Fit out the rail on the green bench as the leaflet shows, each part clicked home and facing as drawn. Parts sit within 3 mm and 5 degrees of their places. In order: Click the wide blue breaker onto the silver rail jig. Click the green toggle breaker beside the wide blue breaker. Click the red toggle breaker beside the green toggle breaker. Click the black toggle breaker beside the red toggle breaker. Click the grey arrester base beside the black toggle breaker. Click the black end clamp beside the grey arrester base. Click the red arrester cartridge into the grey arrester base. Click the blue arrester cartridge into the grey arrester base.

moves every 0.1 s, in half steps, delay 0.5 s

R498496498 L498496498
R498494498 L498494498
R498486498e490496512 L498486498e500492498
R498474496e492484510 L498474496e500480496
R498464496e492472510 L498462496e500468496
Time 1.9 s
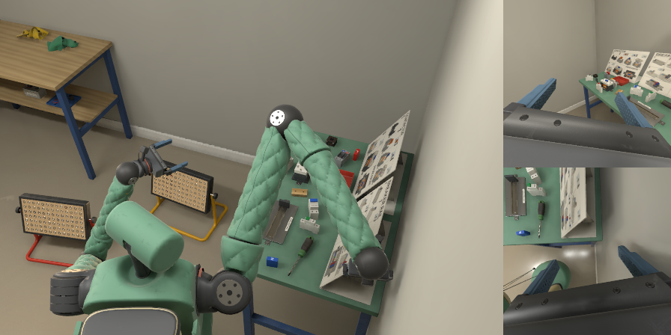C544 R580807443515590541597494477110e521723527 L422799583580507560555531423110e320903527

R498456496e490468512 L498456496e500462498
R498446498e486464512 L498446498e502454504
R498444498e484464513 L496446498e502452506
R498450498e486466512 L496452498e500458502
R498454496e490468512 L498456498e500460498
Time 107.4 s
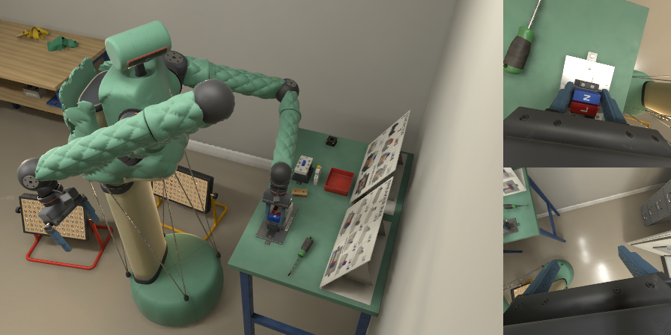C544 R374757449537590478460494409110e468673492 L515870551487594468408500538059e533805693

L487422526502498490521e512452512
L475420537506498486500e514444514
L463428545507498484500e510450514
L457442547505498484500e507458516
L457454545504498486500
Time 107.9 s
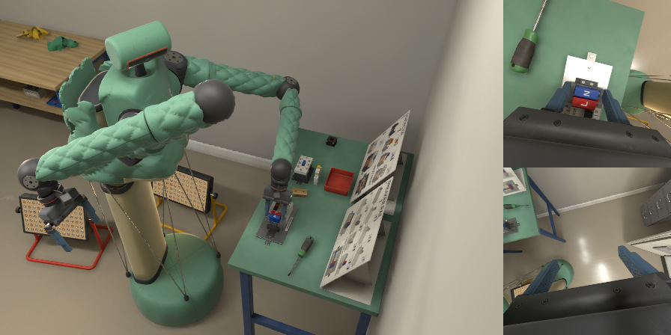C544 R374757449537590478460494409110e468673492 L515862553488594468407501538058e534801695

L465468537504498490500
L475476529
L484488515
hold
hold
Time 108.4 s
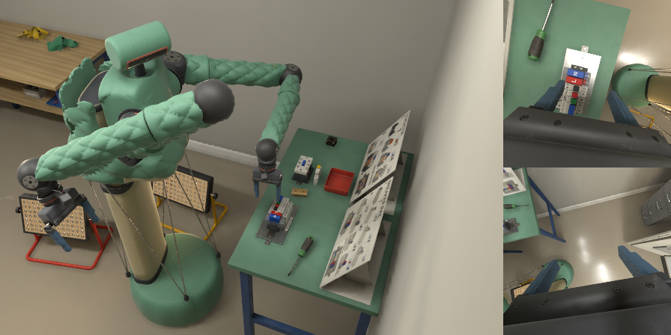C544 R374757449537590478460494409110e468673492 L506845563502596471408513536079e537788701

L498498502
hold
hold
hold
L496498502
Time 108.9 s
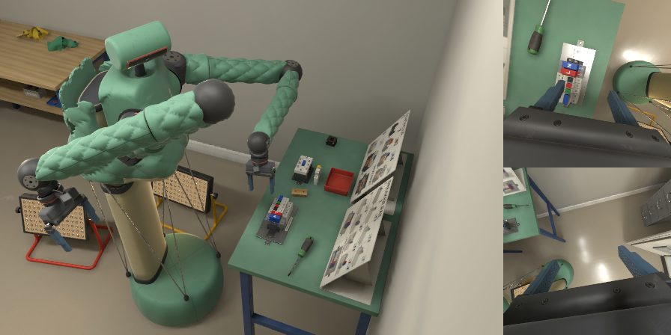C544 R374757449537590478460494409110e468673492 L503842567504596473408514536079e537786702

hold
hold
hold
hold
hold
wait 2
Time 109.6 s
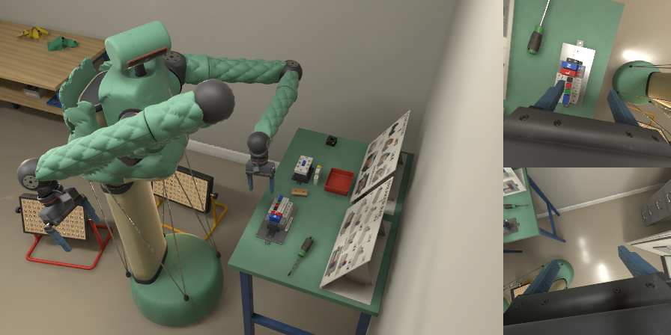C544 R374757449537590478460494409110e468673492 L503842567504596473408514536079e537786702

hold
hold
hold
hold
hold
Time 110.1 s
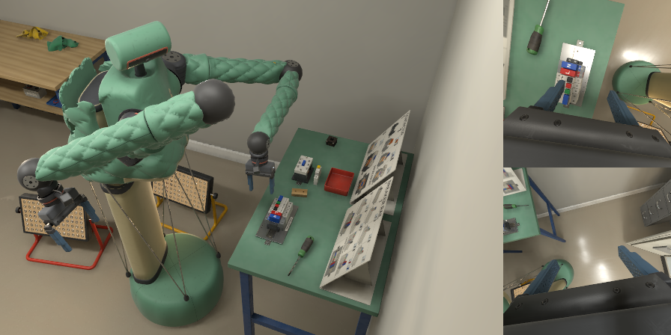C544 R374757449537590478460494409110e468673492 L503842567504596473408514536079e537786702

done
